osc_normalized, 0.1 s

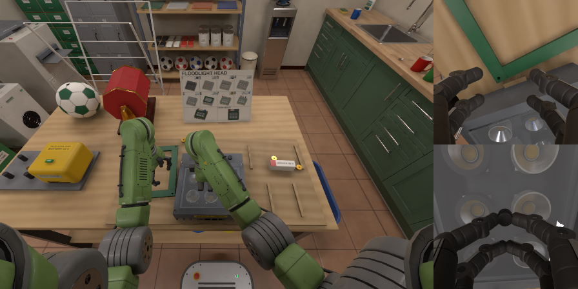R 428 43 116, -5 -3 -100, -100 0 5, 11, tips 19 -14 146, 18 13 146, -18 5 142, -18 -5 142. L 461 236 146, 0 0 -100, 91 -42 0, 54, tips 19 35 146, 18 -35 147, -18 -35 146, -18 36 146. Base. Head 0 52. Camera 109 1 785, 62 0 -79, 0 -100 0

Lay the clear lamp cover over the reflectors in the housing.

[0.004, 0.004, -0.008, 0.007, -0.005, 0.000, 1.00, 0.000, 0.000, 0.000, 0.000, 0.000, 0.000, 0.000, 0.000, 0.000, 0.000, 0.000, 0.000, 0.000, 0.000, 0.000, 0.000, 0.000, 0.000, 0.14, 0.000, 0.000, 0.000, 0.000, 0.000, 0.000, 0.000, 0.000, 0.000, 0.000, 0.000, 0.000, 0.000, 0.000, 0.000, 0.000, 0.000]
